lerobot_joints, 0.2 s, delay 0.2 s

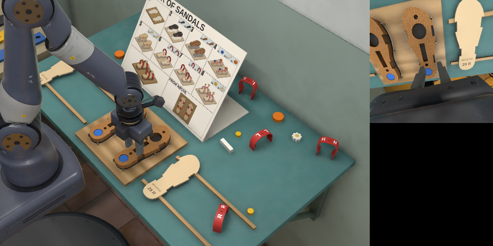R joints 28 21 123 1 36 -37, 305 -129 73, 1 1 -100, 13 -99 -1, 32. Torso joints 481. Base. Camera -179 -897 1176, 44 50 -75, 76 -65 0
{"j1.pos": 28.3, "j2.pos": 21.4, "j3.pos": 122.9, "j4.pos": 1.0, "j5.pos": 35.6, "j6.pos": -36.6, "grip.pos": 29, "t1.pos": 481.2, "forward.pos": 0.0, "left.pos": 0.0, "turn_left.pos": 0.0}

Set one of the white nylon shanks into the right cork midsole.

{"j1.pos": 29.3, "j2.pos": 34.6, "j3.pos": 100.4, "j4.pos": 3.7, "j5.pos": 44.5, "j6.pos": -74.7, "grip.pos": 20, "t1.pos": 481.2, "forward.pos": 0.1, "left.pos": 0.0, "turn_left.pos": 0.0}
